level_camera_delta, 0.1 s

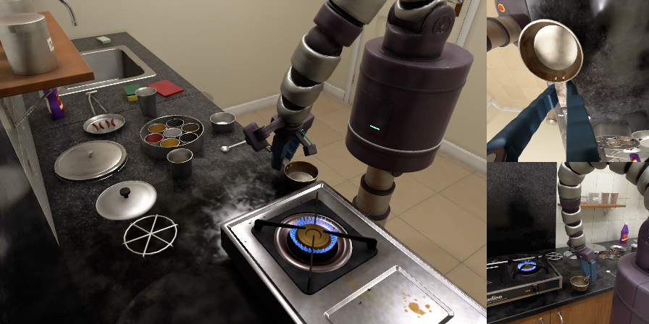R 101 594 816, -8 94 34, -77 16 -62, 16. Camera 1485, 0 59 81, 100 0 0

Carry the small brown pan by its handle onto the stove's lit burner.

R499478498500500500484
